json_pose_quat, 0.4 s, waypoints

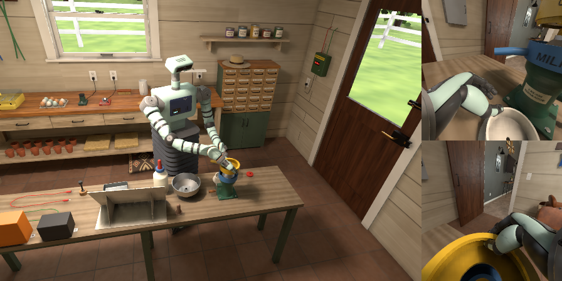R 665 57 250, 21 64 -74, 97 -24 7, 0, tips 13 34 103, 17 42 105, 5 44 104. L 494 155 84, 51 -57 -64, -73 -68 3, 22, tips 12 -22 104, 18 -56 105, 4 -56 105. Base. Camera 1525 -859 1274, -66 53 -54, 60 80 5
{"right": {"position": [0.665, 0.057, 0.250], "rotation": [0.194, -0.726, -0.586, -0.302], "gripper": 0.000, "thumb": [0.013, 0.034, 0.103], "index": [0.017, 0.042, 0.105], "middle": [0.005, 0.044, 0.104]}, "left": {"position": [0.494, 0.155, 0.084], "rotation": [0.180, 0.833, -0.356, 0.384], "gripper": 0.022, "thumb": [0.012, -0.022, 0.104], "index": [0.018, -0.056, 0.105], "middle": [0.004, -0.056, 0.105]}, "base": [0.000, 0.000, 0.000]}

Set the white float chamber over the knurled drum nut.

{"right": {"position": [0.665, 0.057, 0.248], "rotation": [0.185, -0.721, -0.593, -0.306], "gripper": 0.001, "thumb": [0.020, 0.057, 0.091], "index": [0.015, 0.024, 0.095], "middle": [0.004, 0.033, 0.097]}, "left": {"position": [0.496, 0.153, 0.077], "gripper": 0.021, "thumb": [0.013, -0.022, 0.105], "index": [0.018, -0.056, 0.106]}, "base": [0.000, -0.001, 0.000]}
